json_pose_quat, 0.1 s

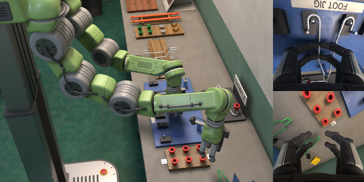R 581 -360 120, 0 0 -100, 58 82 0, 36, tips 18 -26 147, 18 26 147, -18 26 147, -18 -26 147. L 510 -23 20, 5 12 -99, -2 99 12, 1, tips 19 10 131, 18 -7 131, -18 -7 132, -18 9 132. Base. Camera 261 -1222 1179, 5 76 -65, 99 -11 -4
{"right": {"position": [0.581, -0.360, 0.120], "rotation": [0.001, -0.304, -0.953, -0.001], "gripper": 0.036, "thumb": [0.018, -0.026, 0.147], "index": [0.018, 0.026, 0.147], "middle": [-0.018, 0.026, 0.147], "ring": [-0.018, -0.026, 0.147]}, "left": {"position": [0.510, -0.023, 0.020], "rotation": [0.025, -0.007, 0.998, 0.058], "gripper": 0.001, "thumb": [0.019, 0.010, 0.131], "index": [0.018, -0.007, 0.131], "middle": [-0.018, -0.007, 0.132], "ring": [-0.018, 0.009, 0.132]}, "base": [0.000, 0.000, 0.000]}

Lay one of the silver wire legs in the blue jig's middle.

{"right": {"gripper": 0.037}, "left": {"position": [0.509, -0.023, 0.020], "rotation": [0.023, -0.006, 0.998, 0.058], "gripper": 0.007, "thumb": [0.019, 0.014, 0.131], "index": [0.018, -0.013, 0.131], "middle": [-0.018, -0.013, 0.131], "ring": [-0.018, 0.013, 0.131]}}
